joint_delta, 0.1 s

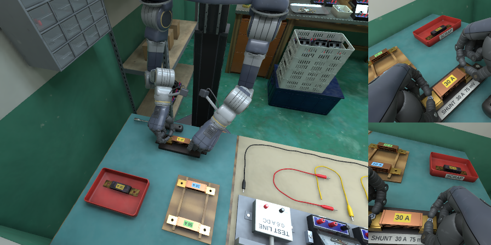R joints 25 14 -54 115 -5 -85 57, 461 -60 38, 11 35 -93, 94 -33 -1, 0, tips 18 36 106, 18 57 108, 6 43 66, -10 41 58, -22 40 53. L joints -7 16 -2 106 24 -87 4, 462 37 39, -13 -35 -93, -94 33 1, 1, tips 18 -35 106, 19 -56 109, 6 -45 64, -10 -41 58, -22 -41 52. Torso joints 521. Base. Camera 847 106 633, -62 -17 -77, -25 97 0

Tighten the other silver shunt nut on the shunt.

R584527530469752547201505t500497501i500503500m500500500r500500500l500500500 L425449470563279545791505t500504500i499497499m500501501r500500501l501500500 B500500500
